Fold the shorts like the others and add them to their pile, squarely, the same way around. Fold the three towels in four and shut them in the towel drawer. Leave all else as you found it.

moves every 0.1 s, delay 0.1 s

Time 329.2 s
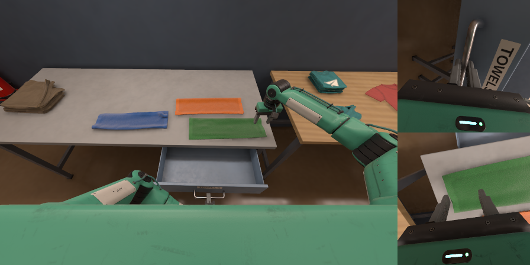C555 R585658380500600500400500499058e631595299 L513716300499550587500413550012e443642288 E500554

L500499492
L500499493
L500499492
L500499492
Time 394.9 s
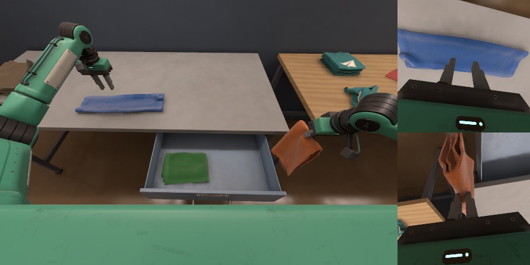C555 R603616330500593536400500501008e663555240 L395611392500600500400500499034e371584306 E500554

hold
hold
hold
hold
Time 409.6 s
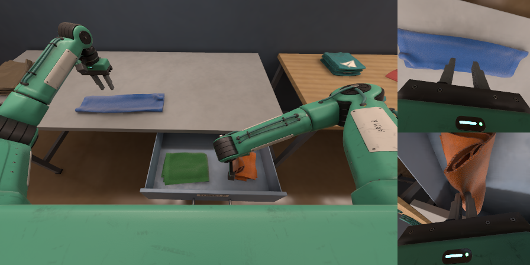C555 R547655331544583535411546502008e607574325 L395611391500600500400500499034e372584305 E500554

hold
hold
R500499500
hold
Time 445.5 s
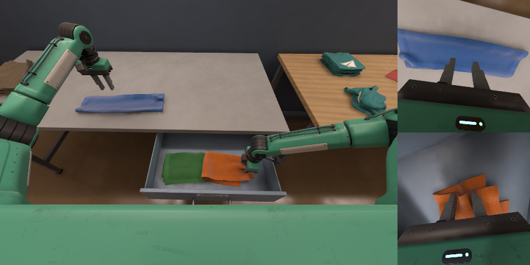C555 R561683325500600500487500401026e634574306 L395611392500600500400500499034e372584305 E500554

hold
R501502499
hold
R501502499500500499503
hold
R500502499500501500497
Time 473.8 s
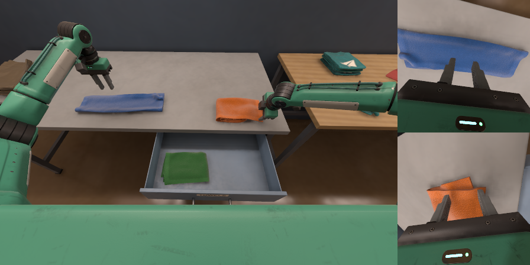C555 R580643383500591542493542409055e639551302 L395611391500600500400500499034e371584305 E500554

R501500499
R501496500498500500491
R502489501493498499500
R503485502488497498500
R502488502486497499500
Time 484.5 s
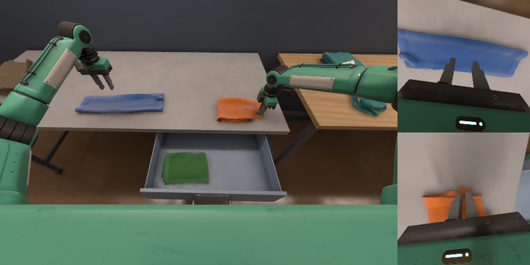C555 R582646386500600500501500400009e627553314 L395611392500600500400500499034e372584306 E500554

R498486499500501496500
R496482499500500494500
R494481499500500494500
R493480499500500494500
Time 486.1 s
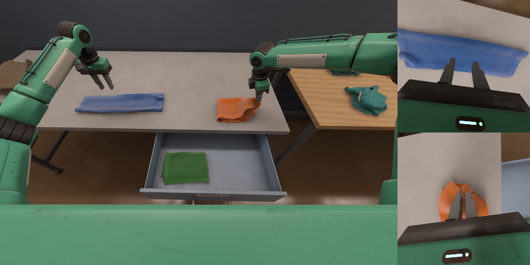C555 R572624387524597500500500400008e616538320 L395611391500600500400500499034e371584305 E500554

hold
R494490499500500498500
R488481499500500497500
R484476499500500496500e483487507
R485477499500500496500e482486507
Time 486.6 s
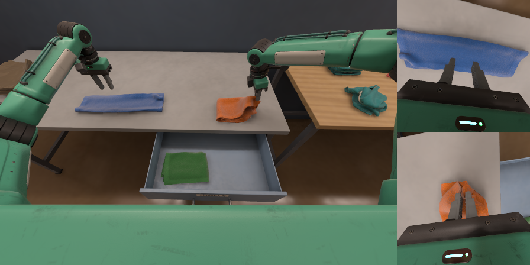C555 R569620387526597501501500400008e613536320 L395611391500600500400500499034e371584305 E500554

R485477499500500496500
R485477499500500496500
R485477499500500496500
R485478499500500497500
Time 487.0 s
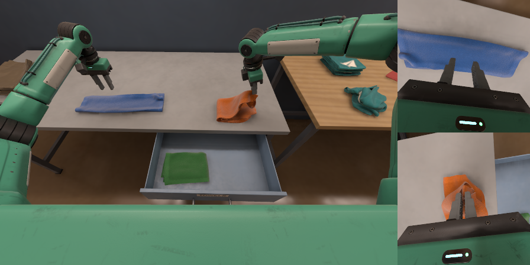C555 R563611387532595500501500400006e607530322 L395611391500600500400500499034e371584305 E500554

R485477499500500497490
R485477499500500496500
R484478499500500496500e479490505
R484478499500500497500e479489504
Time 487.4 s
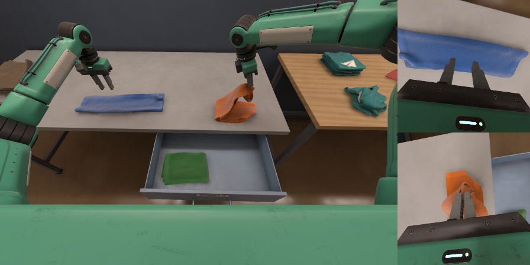C555 R555601387538593500501500400004e599525324 L395611391500600500400500499034e371584305 E500554

R484477498500500497500e479490504
R483478498500500497500e479491504
R483478498500500497500
R484478498500501497500
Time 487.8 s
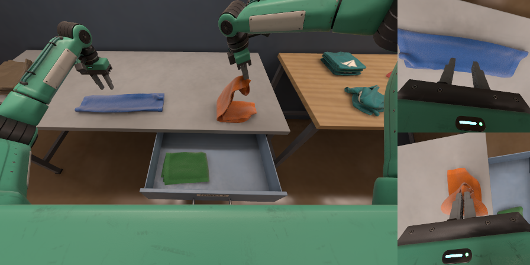C555 R548592386542591501501500400004e593520325 L395611391500600500400500499034e372584305 E500554

R486478498500500497500
R487477498500500497500
R489476496500500497500
R490476495500500497500
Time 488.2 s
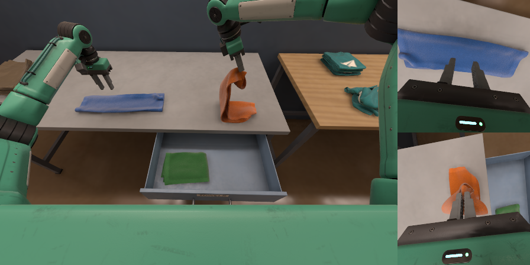C555 R541582386546589500501500400004e585515325 L395611391500600500400500499034e372584305 E500554

R491475494e486489498
R492474493500500498500e487488497
R494474492e490489496
R495475491500500499500
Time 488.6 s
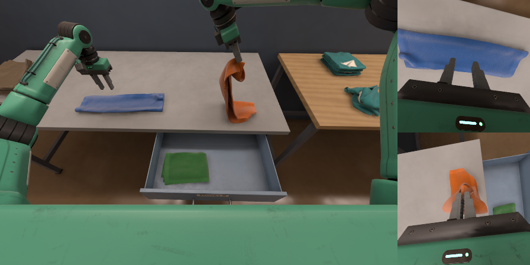C555 R537572384549587501501500400004e581511324 L395611391500600500400500499034e372584305 E500554

R497484494
hold
hold
hold
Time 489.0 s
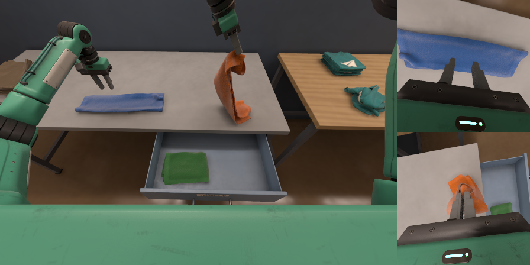C555 R535565382550587501501500400004e580508322 L395611391500600500400500499034e372584305 E500554

hold
hold
R502499498
R502499498
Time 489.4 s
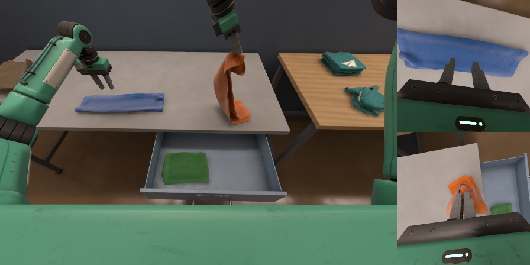C555 R535566382550587501501500400004e580508322 L395611391500600500400500499034e372584305 E500554

hold
hold
hold
hold
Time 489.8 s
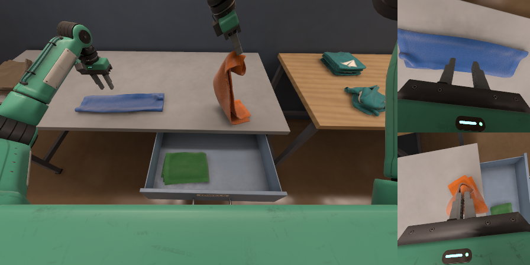C555 R536566382550587501501500400004e580508322 L395611391500600500400500499034e372584305 E500554

hold
hold
R501498498
R501495498e497498502 L501499499e502498501
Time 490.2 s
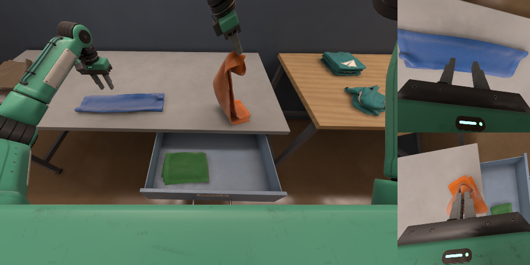C555 R536566382550587501501500400004e580508322 L395611391500600500400500499034e372584305 E500554

R501492499e497495502 Le502496501
R501490499e497492502 Le502494500
R501489498e497491502 L501500498e502494500
R501486498e497489502 Le502492500
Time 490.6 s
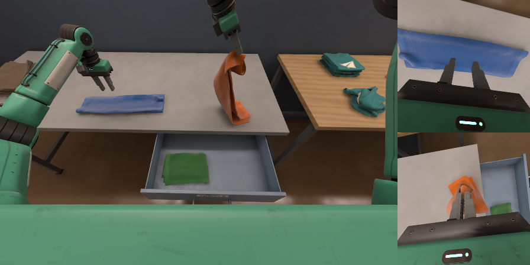C555 R536566382550587501501500400004e580507322 L395614391500600500400500499034e372585304 E500554

R502483499e497487502 Le503491499
R502481499e497484503 Le503489499
R501480498e497483503 Le503488499
R501479498e497483502 Le503488499
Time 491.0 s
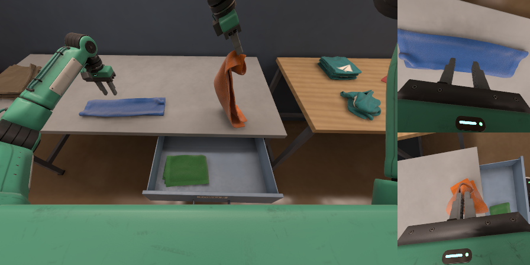C555 R536566382550587500501500400004e580506322 L395621391500600500400500499034e372587303 E500554

R501478499e497483502 Le503489500
R501477499e497483502 Le504488500
R501477498e497482502 Le504487500
R502478498e497482502 Le504488500
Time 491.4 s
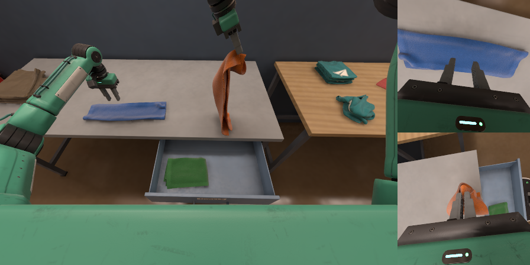C555 R536565382550587501501500400004e580507322 L395629391500600500400500499034e372591302 E500554

R502478499e497482502 Le504488500
R501478499e496482502 Le505487500
R501480498e497482503 Le505487500
R501482498e497483503 Le505487500
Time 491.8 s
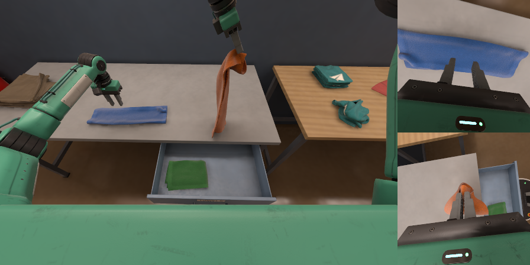C555 R536564382550587500501500400004e580507322 L395637391500600500400500499034e373594301 E500554

R501484499e497484503 Le505487501
R501485499e497487503 Le505489501
R501488498e497491502 L501498498e504492501
R502490498e497494502 Le504494502
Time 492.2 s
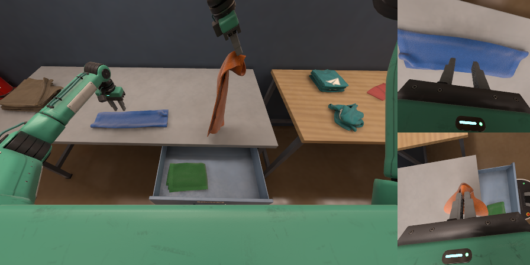C555 R536566382550587501501500400004e580508322 L395646391500600500400500499034e374597300 E500554

R502492498e497497502
Re497499502 L501497499
R501498499 L501498499
hold
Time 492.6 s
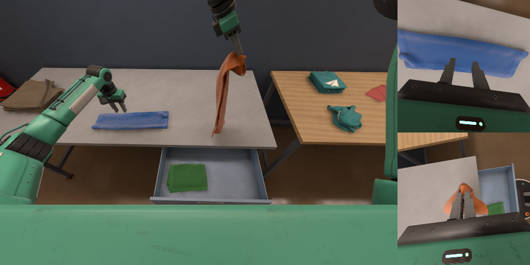C555 R536566382550587501501500400004e580508322 L395648391500600500400500499034e374598300 E500554

hold
hold
hold
hold
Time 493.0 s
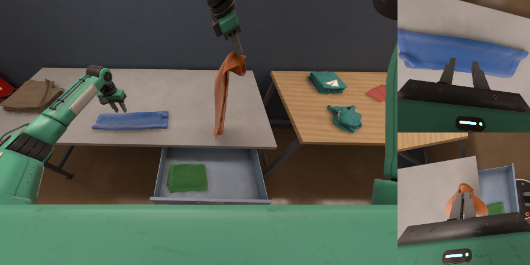C555 R536566382550587501501500400004e580508322 L395649391500600500400500499034e374598300 E500554

hold
hold
hold
hold
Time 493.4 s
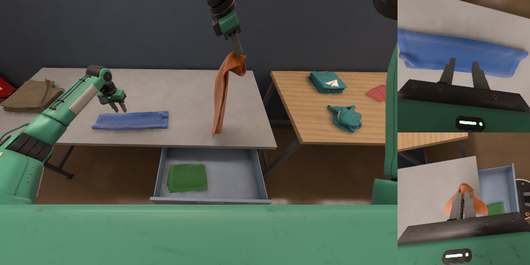C555 R536566382550587501501500400004e580508322 L395648391500600500400500499034e374598300 E500554

hold
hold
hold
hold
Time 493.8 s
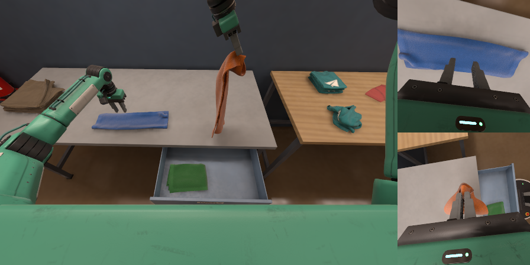C555 R536566382550587501501500400004e580508322 L395648391500600500400500499034e374598300 E500554

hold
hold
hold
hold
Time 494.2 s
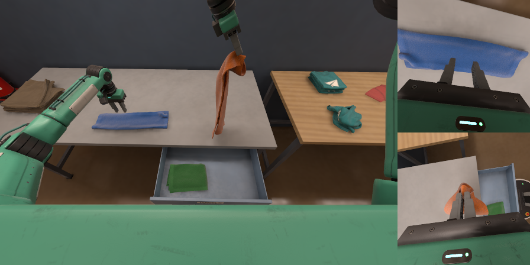C555 R536566382550587501501500400004e580508322 L395648391500600500400500499034e374598300 E500554

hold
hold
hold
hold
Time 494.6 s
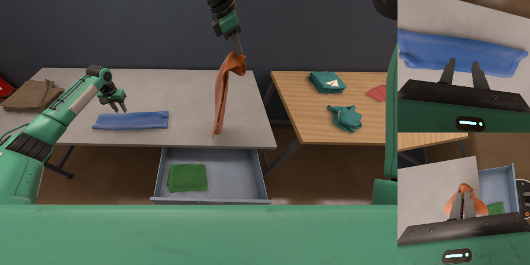C555 R536566382550587501501500400004e580508322 L395648391500600500400500499034e374598300 E500554

R489499500
R476498502
R470499503500500501500
R470499503
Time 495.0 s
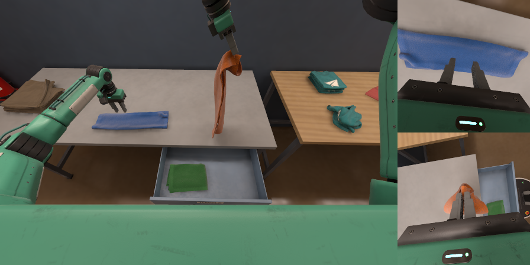C555 R530566383550587500501500400004e575509323 L395648391500600500400500499034e373598300 E500554

R471499503e469506505
R472499502500500501500e468506504
R472498501e469509504
R471499501500500502500e469510503
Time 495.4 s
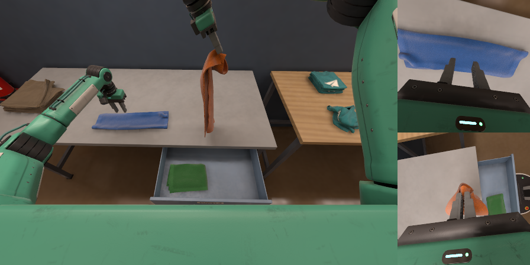C555 R518566384549587500501500400004e563511325 L395649391500600500400500499034e374598300 E500554

R470500501e468510502
R468500501501500502500e466511501
R465500500501500502500e463513500
R463501500500500503500e460515499
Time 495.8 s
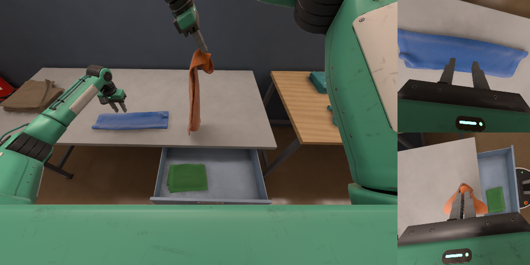C555 R504566385547588500501500400004e551514326 L395649391500600500400500499034e374598300 E500554

R464502500500500503500e459517498
R468503499500500503500e462517496
R476503499501500503500
R485505499
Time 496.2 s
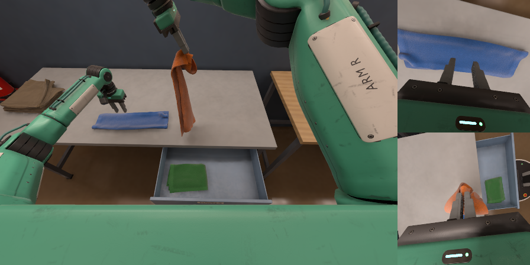C555 R488567386543590500500500400004e536519325 L395649391500600500400500499034e374598300 E500554

R495513498500500503500
R504521498500500503500
R510526499500500503500
R513527498500500503500
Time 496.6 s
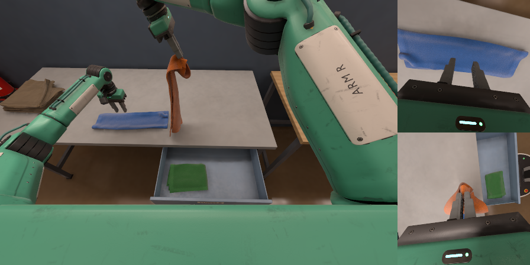C555 R484573386540592500500500400004e535522326 L396648391500600500400500499034e375598300 E500554

R516525498500500503500
R519521498500500503500e522505507
R522519498500500503500e524503506
R525518498500500503500e526504506
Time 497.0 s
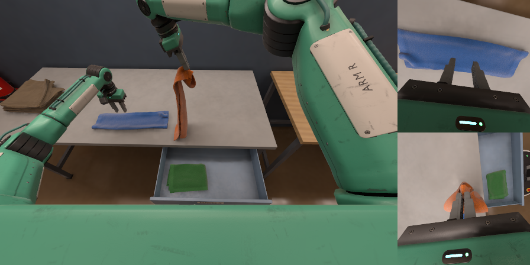C555 R490584386536593501501500400004e545525329 L395649391500600500400500499034e374598300 E500554

R526518498499500503500e526508506
R526518499499501503500e525509505
R525518499500501503500e524507504
R524518498500500503500
